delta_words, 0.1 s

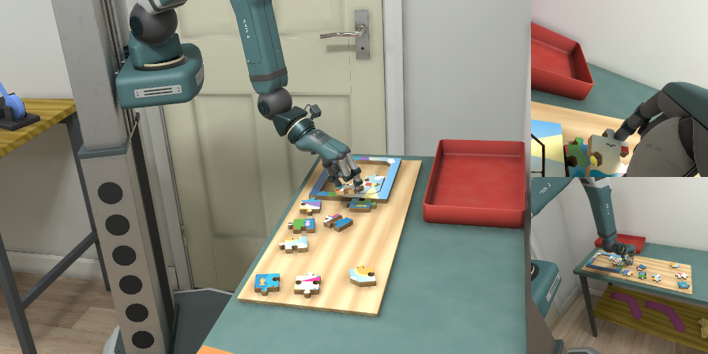R 111 633 1297, 31 95 -8, 56 -25 -79, 30, tips 15 15 124, 15 77 125, 6 43 69. Camera 699, -4 42 91, 99 10 0

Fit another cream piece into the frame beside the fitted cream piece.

R right 15 down 8 away 62 tipaway 4 ccw 6 tipleft 4 close 15t500504500i500496500m500500500
